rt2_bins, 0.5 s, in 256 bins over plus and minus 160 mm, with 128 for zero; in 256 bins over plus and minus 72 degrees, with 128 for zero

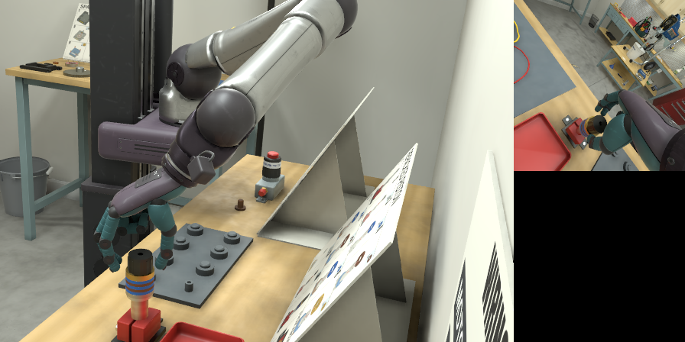R 116 -500 131, 2 1 -100, -98 -21 -2, 47, tips 15 16 124, 24 78 125, 6 78 125, -10 41 65, -22 39 58. Base. Camera 354 -1195 536, -11 93 -34, 99 15 8

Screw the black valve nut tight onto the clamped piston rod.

0 129 128 128 128 128 159 131 128 128 128 128 128 128 128 128 128 128 128 128 127 128 129 128 128 128
